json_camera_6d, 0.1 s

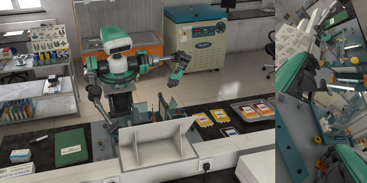R -80 351 1685, 13 87 47, 55 -46 70, 10, tips 17 29 106, 18 64 107, 6 43 74, -10 40 66, -22 39 59. L 253 -33 1700, 5 85 52, 74 -38 56, 16, tips 17 -26 106, 17 -69 108, 6 -44 74, -10 -40 66, -22 -39 60. Base. Camera 1187, -4 -85 -52
{"right": {"position": [-0.080, 0.351, 1.685], "rotation": [-0.825, -0.172, 0.538, 0.550, -0.460, 0.697], "gripper": 0.010, "thumb": [0.017, 0.029, 0.106], "index": [0.018, 0.064, 0.107], "middle": [0.006, 0.043, 0.074], "ring": [-0.010, 0.040, 0.066], "little": [-0.022, 0.039, 0.059]}, "left": {"position": [0.253, -0.033, 1.700], "rotation": [-0.671, -0.360, 0.648, 0.740, -0.378, 0.556], "gripper": 0.016, "thumb": [0.017, -0.026, 0.106], "index": [0.017, -0.069, 0.108], "middle": [0.006, -0.044, 0.074], "ring": [-0.010, -0.040, 0.066], "little": [-0.022, -0.039, 0.060]}, "base": [0.000, 0.000, 0.000]}

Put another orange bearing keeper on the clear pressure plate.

{"right": {"position": [-0.081, 0.353, 1.685], "rotation": [-0.826, -0.173, 0.537, 0.550, -0.458, 0.699], "gripper": 0.000, "thumb": [0.017, 0.033, 0.104], "index": [0.019, 0.059, 0.105], "middle": [0.006, 0.043, 0.071], "ring": [-0.010, 0.040, 0.063], "little": [-0.021, 0.039, 0.057]}, "left": {"position": [0.253, -0.033, 1.699], "rotation": [-0.671, -0.360, 0.648, 0.740, -0.379, 0.556], "gripper": 0.015, "thumb": [0.017, -0.026, 0.106], "index": [0.017, -0.069, 0.108], "middle": [0.006, -0.044, 0.074], "ring": [-0.010, -0.040, 0.066], "little": [-0.021, -0.039, 0.059]}, "base": [0.000, 0.000, 0.000]}
